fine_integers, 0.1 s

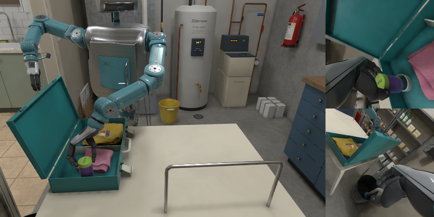R 334 -360 1043, 0 0 -100, 82 57 1, 34, tips 15 23 124, 21 71 125, 4 71 126. L 679 137 921, 28 20 -94, -58 82 0, 44, tips 15 -16 125, 21 -75 125, 4 -75 125. Base. Camera 1232 596 1477, -86 -23 -45, -27 96 1
33386,-35966,104306,14545,27844,88,3367,1511,2256,12401,2079,7113,12533,393,7133,12554,67911,13656,92144,-8489,26714,1488,4398,1530,-1608,12456,2104,-7485,12546,427,-7528,12523,0,0,0

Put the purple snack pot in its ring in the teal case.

33372,-35959,104315,14543,27843,91,3390,1528,2250,12446,2076,7118,12530,396,7139,12550,67897,13625,91752,-8478,26702,1486,2903,1641,-3561,12136,2033,-6238,12324,431,-6836,12372,-1,-18,2
